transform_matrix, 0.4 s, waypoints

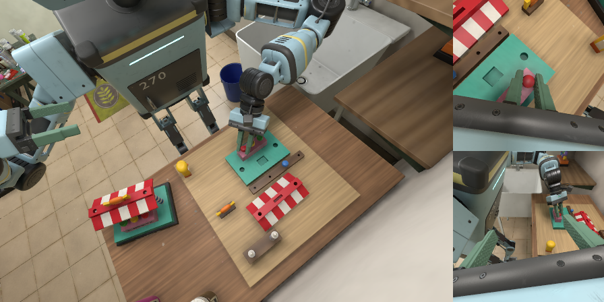R 267 -258 351, -5 92 -38, 96 14 22, 110. L 438 75 81, 31 -48 -82, -84 -55 0, 19. Base. Camera 710 -67 682, -44 14 -89, 53 84 -13
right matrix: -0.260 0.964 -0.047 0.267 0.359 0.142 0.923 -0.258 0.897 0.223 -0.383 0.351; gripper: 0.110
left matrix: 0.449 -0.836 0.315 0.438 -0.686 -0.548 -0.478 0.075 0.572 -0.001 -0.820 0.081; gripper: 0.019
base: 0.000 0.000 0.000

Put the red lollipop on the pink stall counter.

left matrix: 0.443 -0.841 0.310 0.438 -0.690 -0.541 -0.481 0.075 0.572 -0.001 -0.820 0.081; gripper: 0.039
